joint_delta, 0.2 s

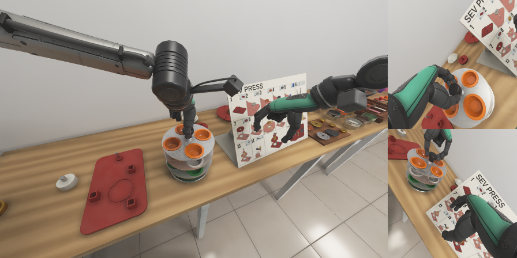R joints 102 82 -81 121 102 -64 -6, 445 -236 177, 0 0 -100, 70 72 0, 64, tips 15 8 125, 23 86 125, 6 86 126, -10 40 66, -22 39 59. L joints 140 29 -114 120 83 -68 90, 451 18 185, 0 0 -100, -100 2 0, 28, tips 16 -25 124, 24 -68 125, 6 -68 125, -9 -40 59, -21 -41 53. Torso joints 237. Base. Head 0 32. Camera 148 0 438, 77 0 -64, 0 -100 0

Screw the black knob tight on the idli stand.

R500501500500500500499499t500500500m500500500r500500500l500500499 L455596518510517632184486t499494498i499503499m500503499r500499499l500499498 B500500500
